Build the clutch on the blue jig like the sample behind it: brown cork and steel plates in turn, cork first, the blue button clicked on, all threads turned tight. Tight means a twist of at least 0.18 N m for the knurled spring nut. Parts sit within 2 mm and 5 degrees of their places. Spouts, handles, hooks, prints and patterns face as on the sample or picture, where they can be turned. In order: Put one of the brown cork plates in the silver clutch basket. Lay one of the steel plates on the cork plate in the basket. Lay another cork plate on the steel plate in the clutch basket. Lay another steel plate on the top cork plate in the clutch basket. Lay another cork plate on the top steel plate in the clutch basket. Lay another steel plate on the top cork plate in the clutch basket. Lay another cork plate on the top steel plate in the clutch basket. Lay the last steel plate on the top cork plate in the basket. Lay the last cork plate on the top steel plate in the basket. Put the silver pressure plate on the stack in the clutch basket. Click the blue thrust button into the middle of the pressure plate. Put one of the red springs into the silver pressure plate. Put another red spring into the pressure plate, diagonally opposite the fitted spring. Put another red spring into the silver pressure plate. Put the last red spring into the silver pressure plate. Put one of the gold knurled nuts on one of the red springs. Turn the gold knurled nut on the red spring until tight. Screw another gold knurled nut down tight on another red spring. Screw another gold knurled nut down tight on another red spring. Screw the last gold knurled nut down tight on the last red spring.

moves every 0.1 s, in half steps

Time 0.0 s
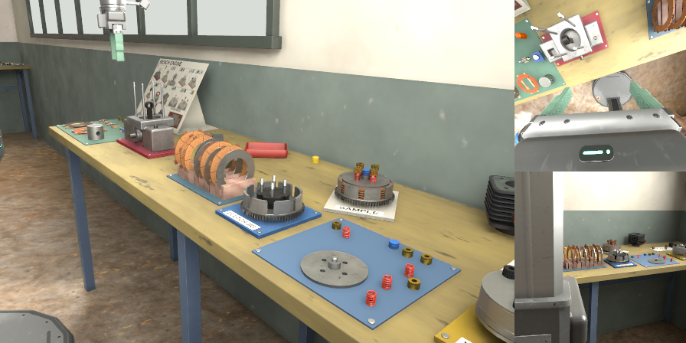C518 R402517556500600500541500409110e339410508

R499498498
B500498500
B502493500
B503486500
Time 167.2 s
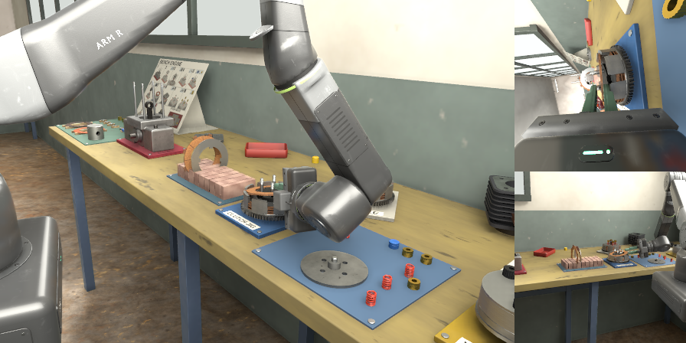C518 R515573442470522593506597478008e502471383

hold
hold
R502494486
R507490474
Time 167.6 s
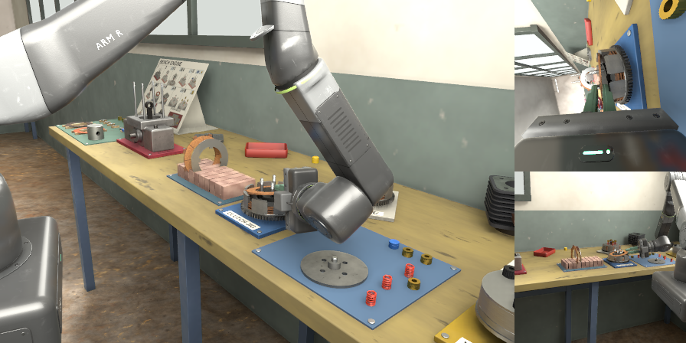C518 R516573440470522593506597478008e502471382

R509482469
R503474476499500498506
R490462503491498496500
R477454534481496489500
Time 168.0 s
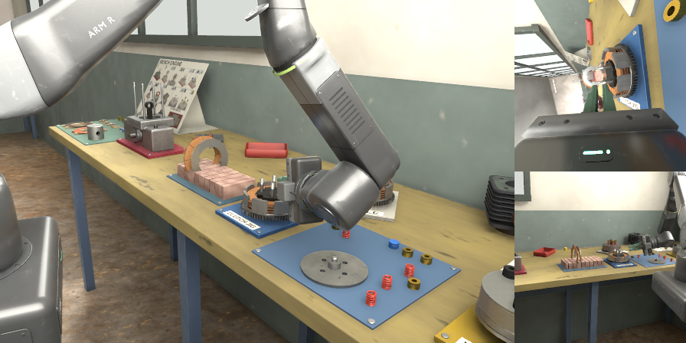C518 R516567438469527591508596474008e500465379

R464464557475492486500
R458480564470492484500
R457488566467492483500
R457488566467492483500
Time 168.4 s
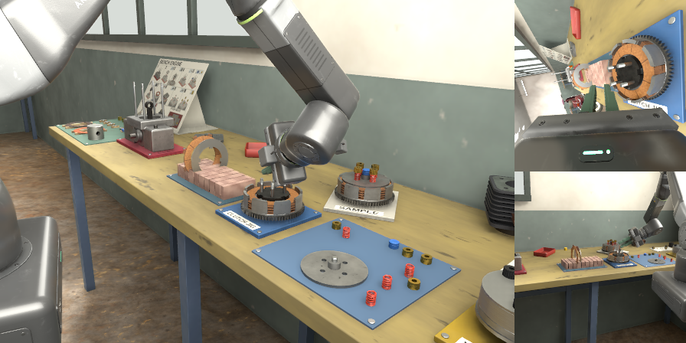C518 R507562452469550581522586454014e485450390

R458490564469492482500
R460490563469492482500
R460488563467490483500
R460488563467490483500
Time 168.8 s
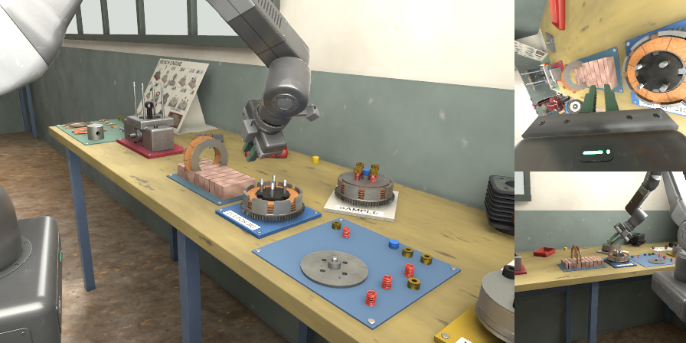C518 R498560466472572564536569437014e469442401

R460488563467492483500
R459486561469492482500
R462484562468492480500
R462486562468492480500
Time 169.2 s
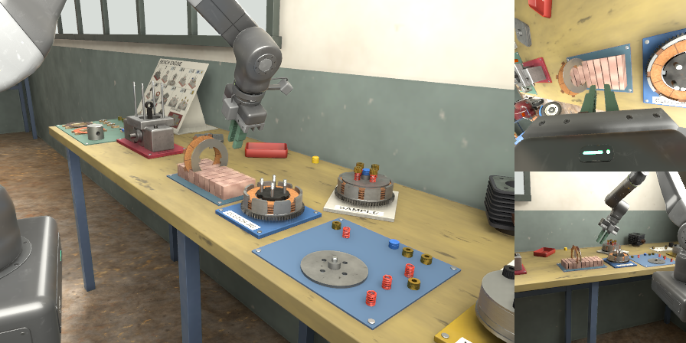C518 R490557479480588542548547426014e454438411

R462486562469492482500
R463486559469492482500
R463484559469494482500
R462484557469494482500
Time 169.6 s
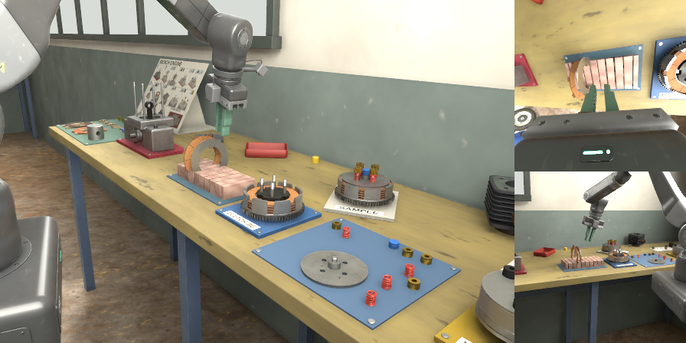C518 R482554493490598519557521421014e442440422

R464484557469492482500
R466488553470492484500
R476508537479494490500
R488526517491498496500
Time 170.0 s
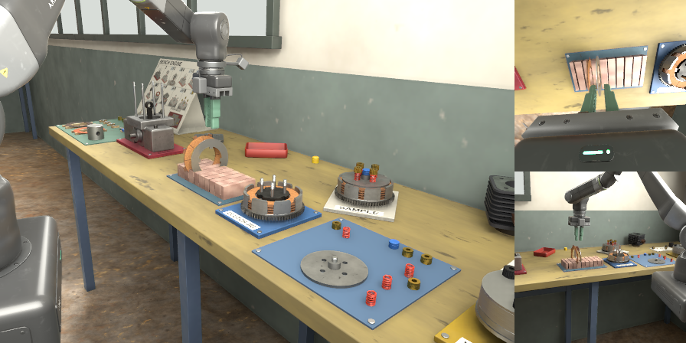C518 R475555503499600500562501422014e435448433

R497520504
R497506499500500500500
hold
hold
hold
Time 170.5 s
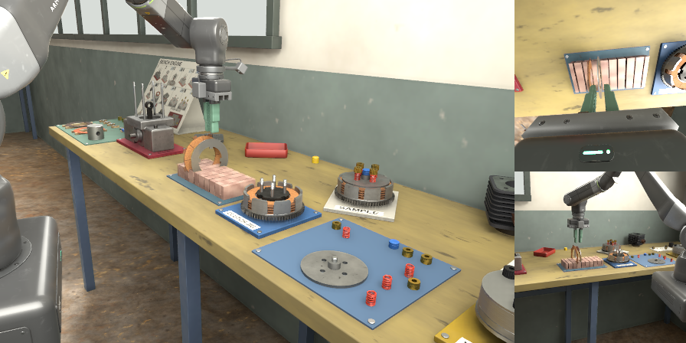C518 R475557504500600500562500422014e435450435

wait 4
R500496496
hold
R500498496
hold
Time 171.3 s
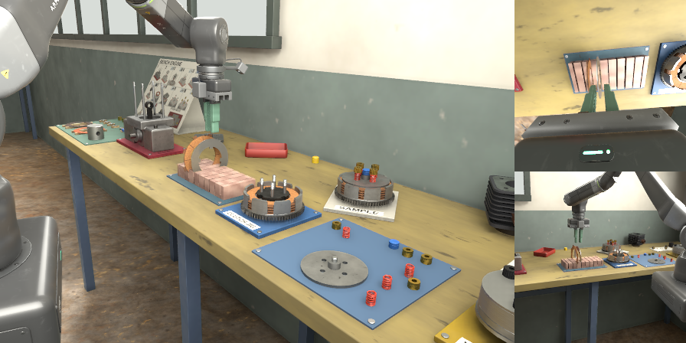C518 R475557503500600500562500422014e435449435

hold
R493512495
R487526493
R491532496
R496528497
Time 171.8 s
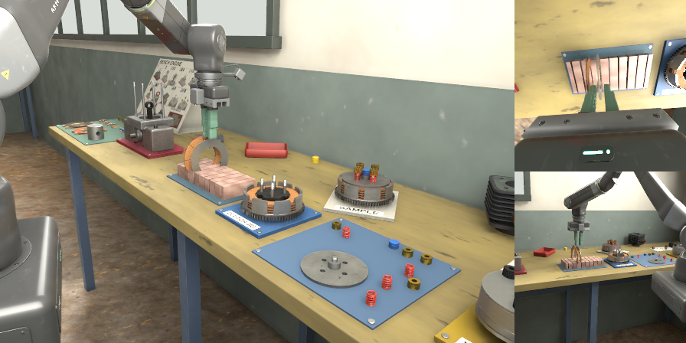C518 R474561503500600500562500422014e435451436

R499518498
R498506496
hold
R499498498
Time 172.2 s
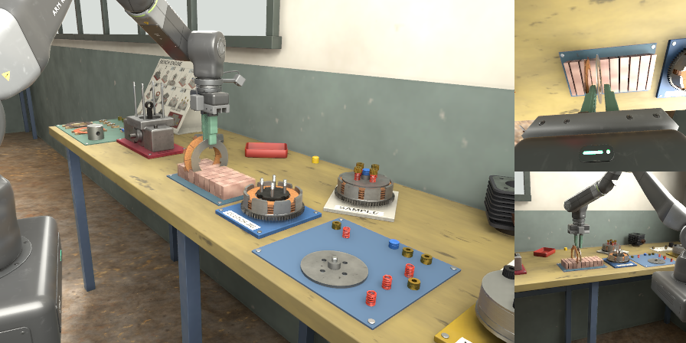C518 R474564502500600500562500422014e436452437

R499498498500500500486
R499498498
hold
hold
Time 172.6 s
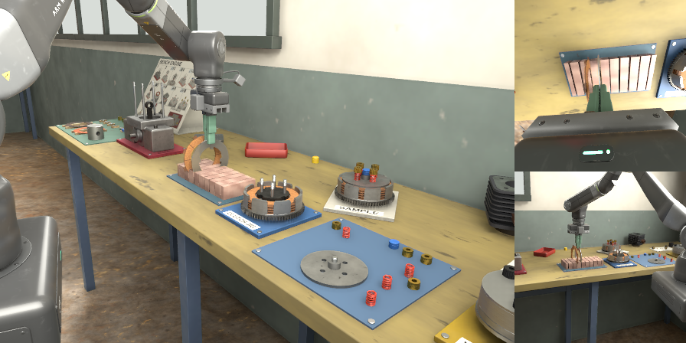C518 R474564503500600500562500422001e436452437

hold
hold
R499478498
R499456498
R500426496502500499500
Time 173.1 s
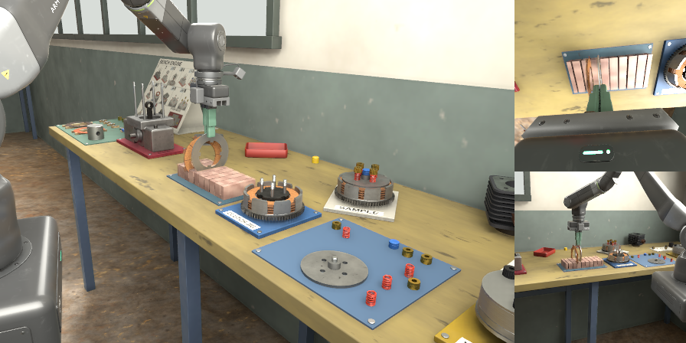C518 R474558503500600500562500422001e435450436

R503412492503500501500
R514430475513502507500
R529466456525504514500
R537496445530506519500
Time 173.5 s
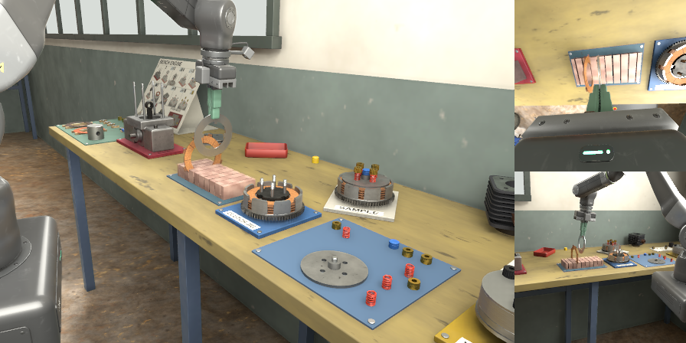C518 R478547496493599512560514421001e436441425

R536512443530506519500
R535518444531506518500
R536516443532506520500
R536514443531506520500
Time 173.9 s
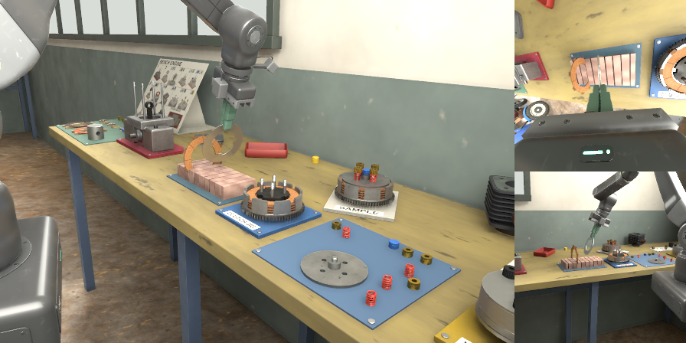C518 R486551485480591535552541425001e446437415

R536516443530506519500
R535516442530506519500
R537514441530506519500
R538512443532506520500
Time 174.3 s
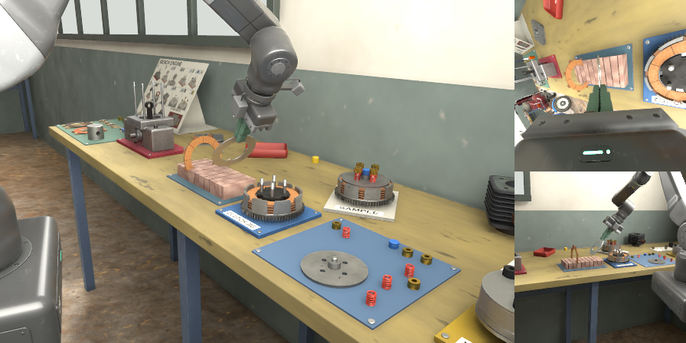C518 R494554474471580553543560433001e458438407

R538514443532506520500
R537514441531506518500
R538512443531506518500
R538512443530506519500
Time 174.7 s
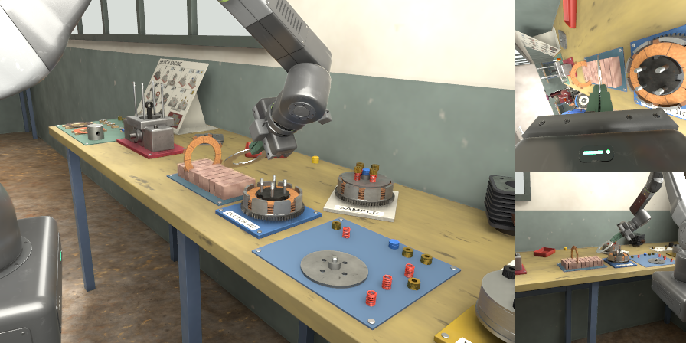C518 R503558461463557573528582450001e474444399

R538512443531506520500
R537512441532506520500
R539512440531506518500
R539512440530506519500
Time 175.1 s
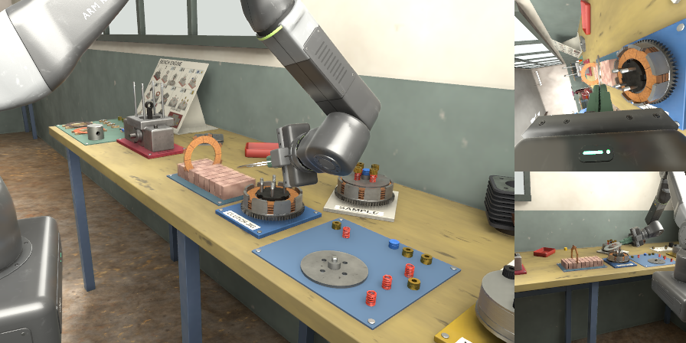C518 R512560448460533585514594469001e490456389

R536514446529504517500
R524522463520504512500
R511528481510502506500
R501520493
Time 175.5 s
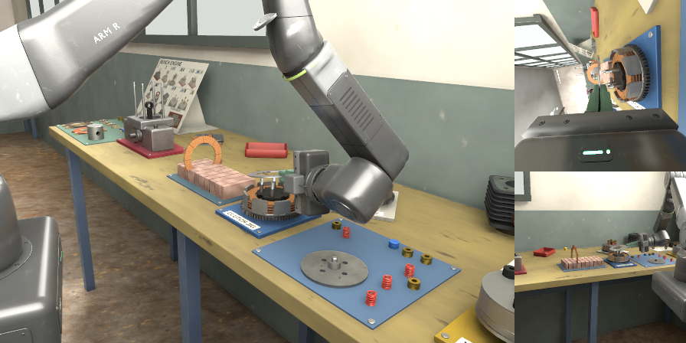C518 R517566441460519590505598481001e500467383

hold
R498498501
hold
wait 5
R496498502
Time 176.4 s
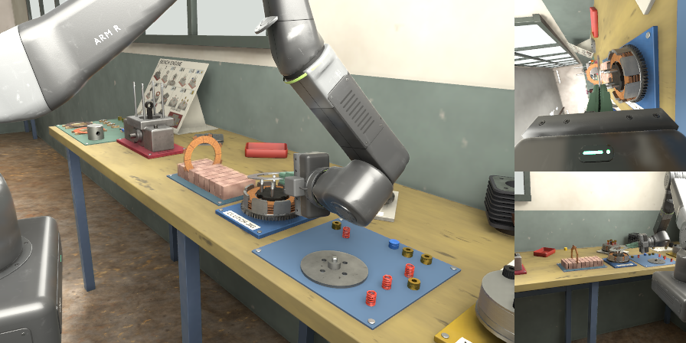C518 R517566441460520589506598481001e501468383

hold
hold
hold
R500504500502496499500
R501510502503492496500
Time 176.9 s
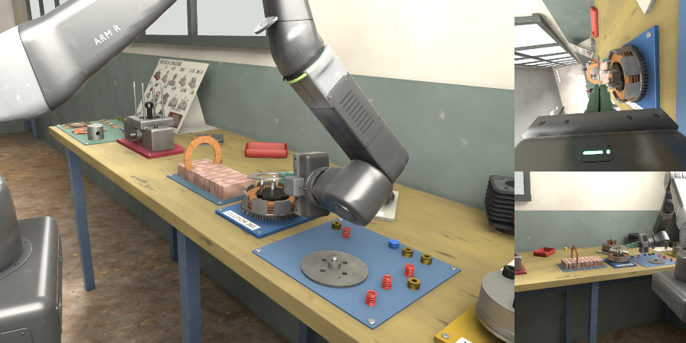C518 R517566441459519589506598481001e501469383

R502518504504486496500
R504524503505484493500
R501526502504488494500
R498522501
